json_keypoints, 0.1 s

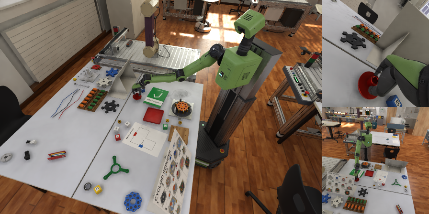R 633 -434 779, 0 0 -100, 75 -66 0, 20, tips 15 22 124, 16 71 125, 6 43 74, -10 40 67. Base. Camera 876 629 1789, -28 -61 -74, -92 39 3
{"arm": {"points": [633.0, -434.3, 898.6, 617.6, -421.3, 778.6, 647.8, -447.6, 778.5], "thumb": [15.4, 22.1, 124.2], "index": [15.5, 71.2, 125.2], "middle": [6.2, 43.2, 74.0], "ring": [-9.9, 40.2, 66.5]}, "base": [0.0, 0.0, 0.000]}

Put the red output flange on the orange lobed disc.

{"arm": {"points": [633.0, -434.4, 898.6, 620.8, -424.2, 778.6, 644.5, -444.9, 778.6], "thumb": [15.3, 26.5, 124.2], "index": [15.6, 65.2, 125.2], "middle": [6.1, 43.2, 74.1], "ring": [-9.9, 40.2, 66.6]}}
